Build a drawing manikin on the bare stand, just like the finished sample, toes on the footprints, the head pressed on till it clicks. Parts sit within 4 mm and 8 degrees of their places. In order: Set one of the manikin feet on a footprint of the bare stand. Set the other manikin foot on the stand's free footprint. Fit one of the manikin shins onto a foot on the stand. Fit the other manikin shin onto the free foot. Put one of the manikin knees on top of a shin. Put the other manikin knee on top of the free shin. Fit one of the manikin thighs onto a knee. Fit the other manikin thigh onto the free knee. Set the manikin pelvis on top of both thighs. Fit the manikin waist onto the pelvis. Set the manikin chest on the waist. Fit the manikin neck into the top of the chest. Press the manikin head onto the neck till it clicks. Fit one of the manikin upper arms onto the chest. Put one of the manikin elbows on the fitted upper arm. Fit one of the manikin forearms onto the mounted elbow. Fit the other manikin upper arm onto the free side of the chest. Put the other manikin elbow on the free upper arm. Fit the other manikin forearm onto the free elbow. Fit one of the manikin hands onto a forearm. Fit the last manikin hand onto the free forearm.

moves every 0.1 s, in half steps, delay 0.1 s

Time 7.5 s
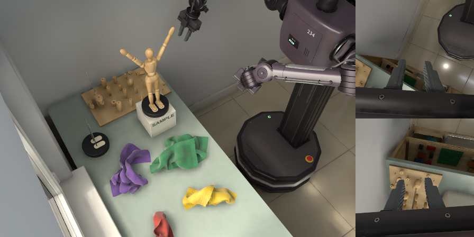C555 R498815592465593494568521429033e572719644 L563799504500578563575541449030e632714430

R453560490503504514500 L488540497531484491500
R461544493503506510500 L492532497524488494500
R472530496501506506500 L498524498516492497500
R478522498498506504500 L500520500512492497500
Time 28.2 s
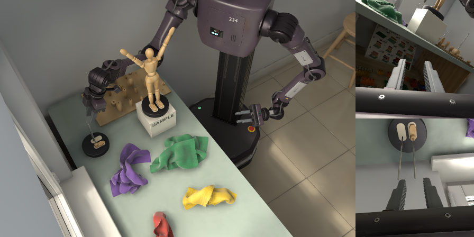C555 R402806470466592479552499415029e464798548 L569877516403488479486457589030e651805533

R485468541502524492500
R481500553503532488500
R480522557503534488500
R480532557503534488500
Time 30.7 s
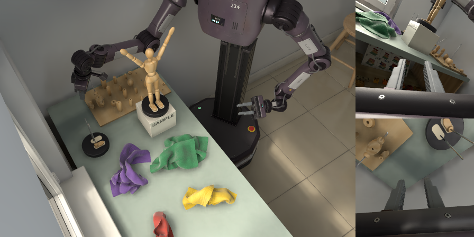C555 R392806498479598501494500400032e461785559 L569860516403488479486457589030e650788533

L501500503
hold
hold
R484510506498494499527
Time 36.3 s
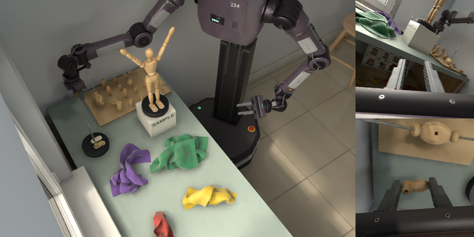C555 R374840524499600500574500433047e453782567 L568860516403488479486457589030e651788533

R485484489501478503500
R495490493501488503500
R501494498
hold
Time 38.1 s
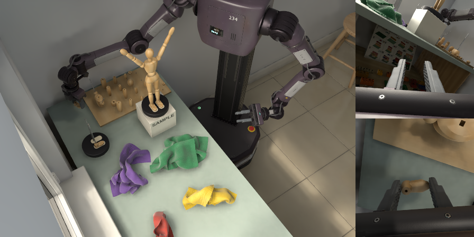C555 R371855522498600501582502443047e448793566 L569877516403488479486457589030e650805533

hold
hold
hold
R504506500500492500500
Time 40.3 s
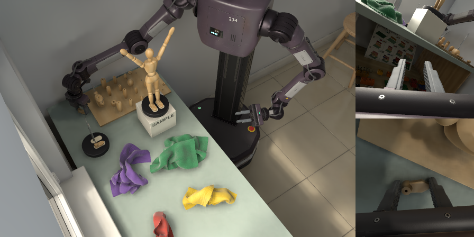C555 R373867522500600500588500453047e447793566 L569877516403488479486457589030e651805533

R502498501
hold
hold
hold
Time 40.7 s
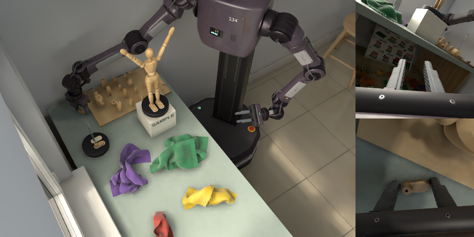C555 R373868522500600500588500453055e447792566 L569877516403488479486457589030e651805533

R504486502
R504468500
R502450501499496502500
R501438503501488503500
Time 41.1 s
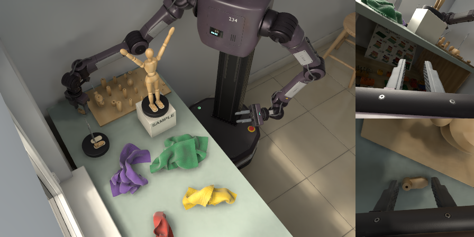C555 R373863522500600500588500453055e448793566 L568877516403488479486457589030e651805533

R502444505505478504500
R501462503506470505500
R499478502506468505500
R497484501508468506500
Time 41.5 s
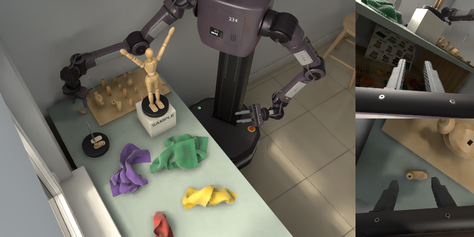C555 R373853522495600503596506473055e448794567 L569877516403488479486457589030e651805533

R499488502508466506500
R498490504508466506500
R498492504509466504500
R499492502509466504500
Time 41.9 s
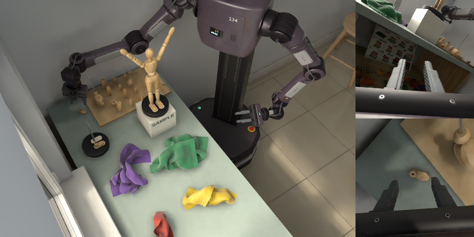C555 R372851523489599508599511500055e447793568 L569877516403488479486457589030e651805533

R500494500507466503500
R499496502507468503500
R499494502509468504500
R499496502509466504500
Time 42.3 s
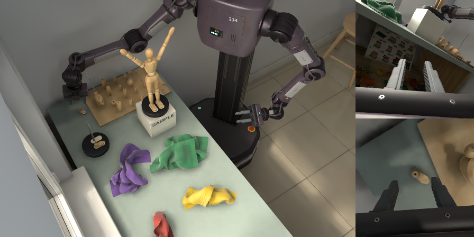C555 R371850523484598511596513526055e446792569 L569877516403488479486457589030e651805533

R499498502509466504500
R499498502510468503500
R499498502512466503500
R499498502512466503500
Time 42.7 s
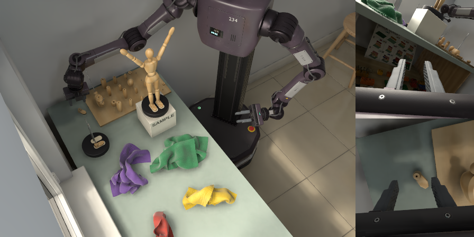C555 R370850523478597514585512551055e445791570 L569877516403488479486457589030e651805533

R499500502510468503476
R500502500510468503500
R500504500513466502500
R499506502513466502500
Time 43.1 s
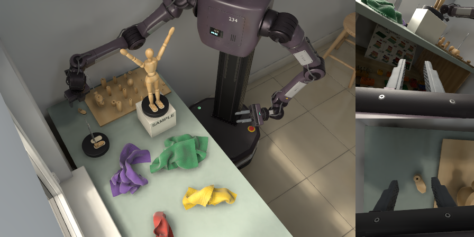C555 R370851523473595516571509570055e444791572 L569877516403488479486457589030e651805533

R499508502511468501500
R501514503511470501500
R499520502511474501500
R499526502506482501500
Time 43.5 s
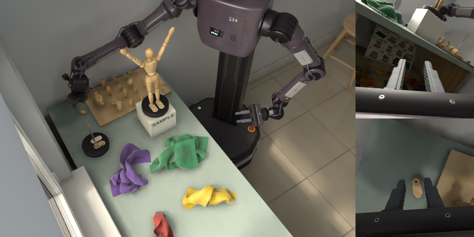C555 R369854523469593517552502585031e443789573 L569877516403488479486457589030e651805533

R502522501502492501500
hold
hold
hold
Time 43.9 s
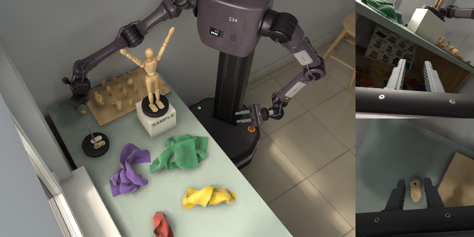C555 R369858523467593518547500588031e443789574 L569877516403488479486457589030e651805533

hold
R502510501
R502524501
R502528501
R502524501
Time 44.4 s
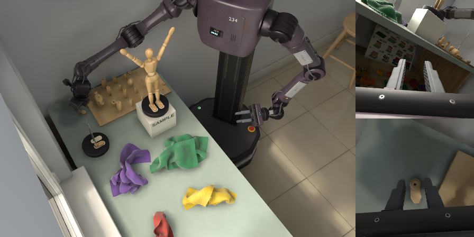C555 R369863523468593518547500588031e443790573 L569877516403488479486457589030e651805533

R502522501
R502518501
R502510501
hold
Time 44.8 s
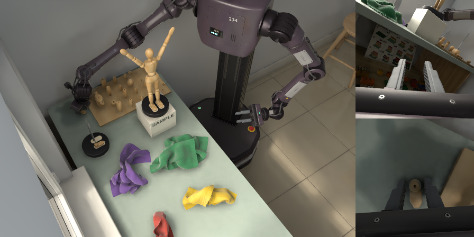C555 R369867523468593518547500588031e443790572 L569877516403488479486457589030e651805533

hold
R502498501501500503480
hold
R504496502500500500500
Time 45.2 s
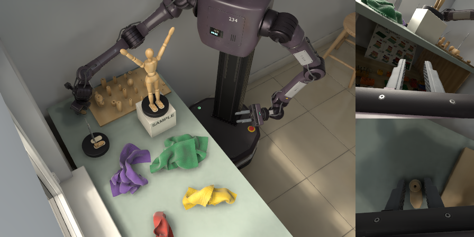C555 R369867523466592518547500588031e443790573 L569877516403488479486457589030e651805533

hold
hold
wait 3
R502484501
R502468501
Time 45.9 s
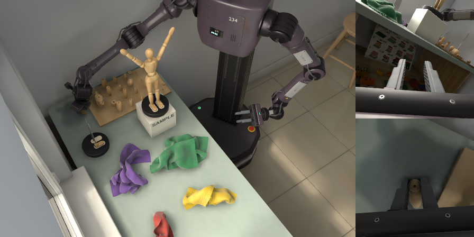C555 R369867523467593518547500588019e443790573 L569877516403488479486457589030e651805533

R502458501
R502456501
R502472501
R502490501
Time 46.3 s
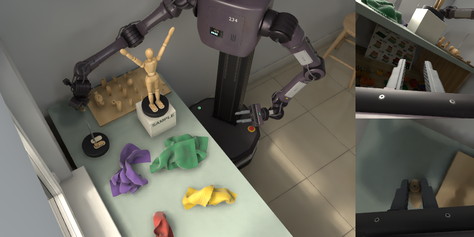C555 R369859523467593518547500588019e443790574 L569877516403488479486457589030e651805533

hold
hold
hold
R504496502
R504492502 L502496501
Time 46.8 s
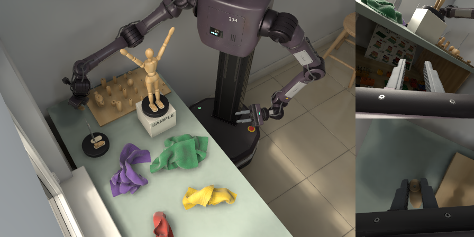C555 R369858523467593518547500588019e442789574 L569877516403488479486457589030e651805533

R502480501e501484498 L502482501e500484500
R502464501e502466496 L503466499e498466499
R504452502e499456497 L502454501e501456498
R504446502e499456497 L502448501e508452493
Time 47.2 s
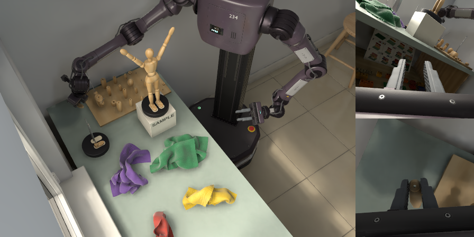C555 R369851523467593518547500588019e443783574 L569870516403488479486457589030e651799532

R502450501e499458497 L502452501e507454495
R502458501e500460496 L502460501e500460500
R502464501e502460496 L502466501e494466504
R502474501e502464496 L502476501e488474507
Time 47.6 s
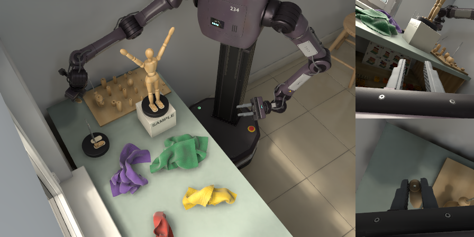C555 R369842523467593518547500588019e442774574 L569861516403489479486457589030e652789532

hold
R504498502
hold
hold
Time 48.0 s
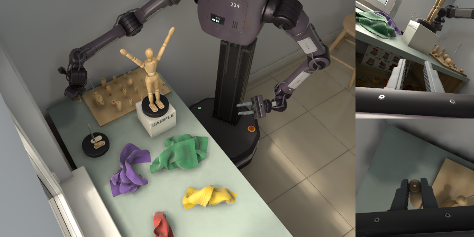C555 R369841523467593518547500588019e443772574 L569860516403488479486457589030e650788533

hold
R507478486503492499500
R512458470506482496500
R516446461510474494500
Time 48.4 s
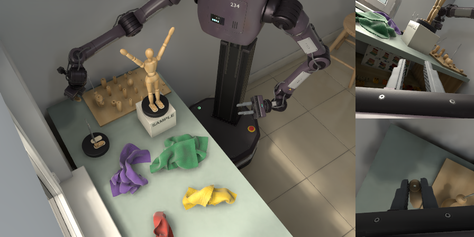C555 R369838521467593518543498590019e443772573 L569860516403488479486457589030e651788533

R518440458509470491500
R517440459505466489500
R513444464501466489500
R511446463497466492500
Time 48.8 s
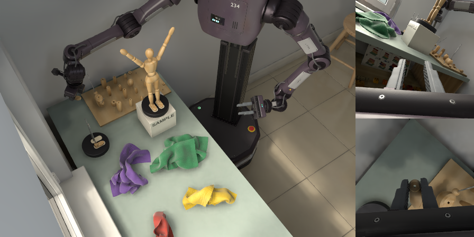C555 R373825511469594514520491598019e442767565 L569860516403488479486457589030e651788533

R512448457495464496500
R512448446493464501500
R515450441490466502500
R523452433489466504500
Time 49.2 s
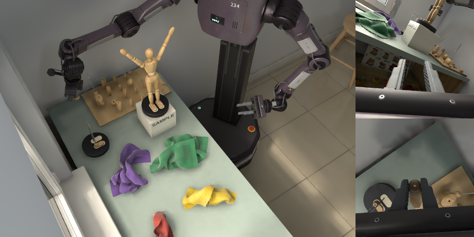C555 R375813499469595500489496599019e441762561 L569860516403488479486457589030e651788533

R531454426488464506500
R541460420488464503500
R553470421488466501500
R569484435492466503500
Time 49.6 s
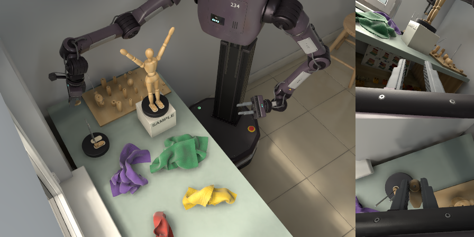C555 R382805483468594485466503594019e442761558 L569860516403488479486457589030e651788533

R575496454496466503500
R562512477501476503500
R538522494502486501500
R517518501
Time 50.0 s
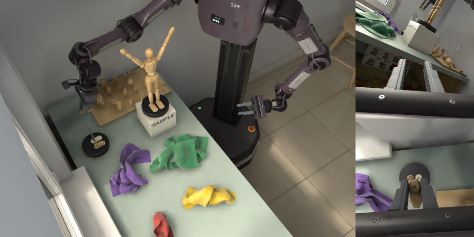C555 R397807474470593477446503584019e445766557 L569860516403488479486457589030e651788533

hold
R501500503
hold
R501500503
R493508501
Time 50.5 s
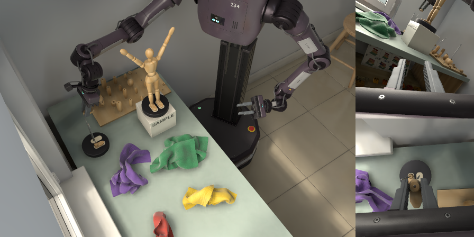C555 R397808474471593477445504584019e445766557 L569860516403488479486457589030e651788533

R486516498500498500500
R487520498
R493520501
R499516502
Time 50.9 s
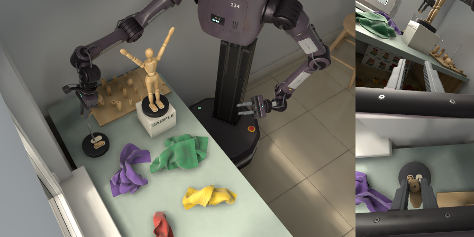C555 R394812474471593477445504583019e445766558 L569860516403488479486457589030e651788533

R502510501
R502508501
R501510503
R501510503e505508498
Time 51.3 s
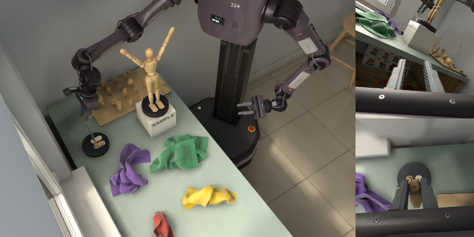C555 R394815474471593477445504583019e445767558 L569860516403488479486457589030e651788533

R502512501
hold
hold
hold
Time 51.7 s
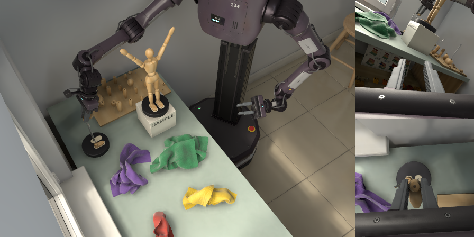C555 R394817474471593477445503583019e445768559 L569860516403488479486457589030e651788533

R502518501
R502544501
R500568500
R502580501
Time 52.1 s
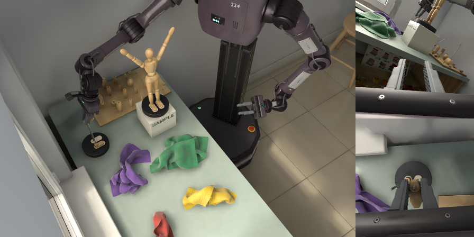C555 R394826474471593477445503583019e446770560 L569860516403488479486457589030e651788533

R502586501
R502588501
R502586501
R502584501
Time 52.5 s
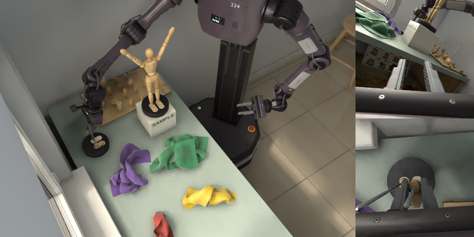C555 R394843474471593477445504583019e447773561 L569860516403488479486457589030e651788533

R502574501
R502558501
R502538501
R502520501
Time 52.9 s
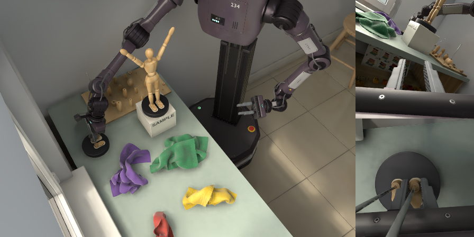C555 R394860474471593477445503583019e451774556 L569860516403488479486457589030e651788533

R502506501
hold
hold
R502498501502500501510
R502498501502500501505
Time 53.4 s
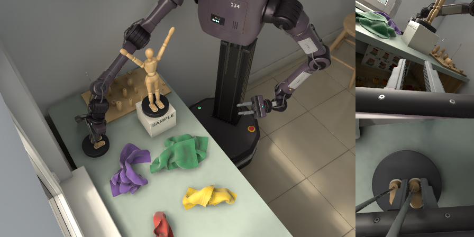C555 R394861474471593477445503583019e452774555 L569860516403488479486457589030e651788533

hold
hold
hold
R503498504
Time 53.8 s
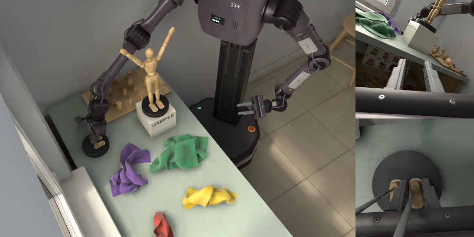C555 R394861473471593478445503583024e452774554 L569860516403488479486457589030e651788533

R503488504
R501468503
R501440503
R501414503
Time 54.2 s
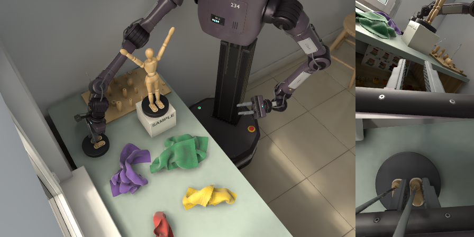C555 R394854474470593477445503583024e450774558 L569860516403488479486457589030e651788533

R501400503e486494520
R501396503
R502396501
R500392500
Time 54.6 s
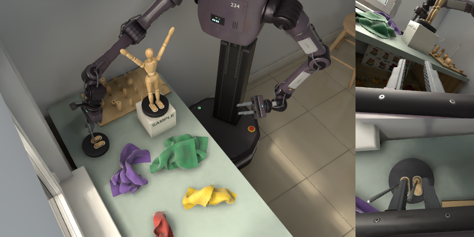C555 R394832474470593477445503583024e446772561 L569860516403488479486457589030e651788533

R502394501
R502394501
R496408503498504499500
R486436507493510501500
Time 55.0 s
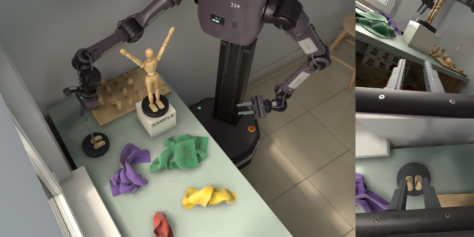C555 R393810474470592477446503584024e444766557 L569860516403488479486457589030e651788533

R475470510490518502500
R465498517488526503500
R462516519485530504500
R461526521486532507500
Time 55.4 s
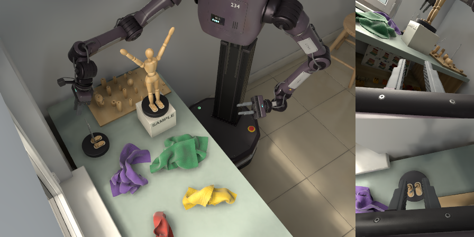C555 R386808477463589474462511592024e443767562 L569860516403488479486457589030e651788533

R462528524488534506500
R465530523489534504500
R466532524489534504506e505516518
R470534526491534505500
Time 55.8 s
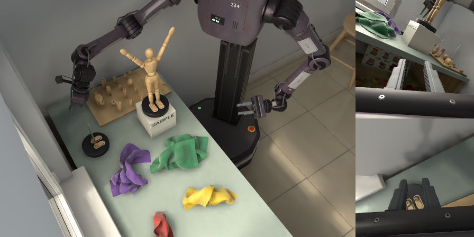C555 R377815482454586478486518597024e443771568 L569860516403488479486457589030e651788533

R474534527493534505500
R476534531496536505500
R480534533496536505500
R486532533496534505500
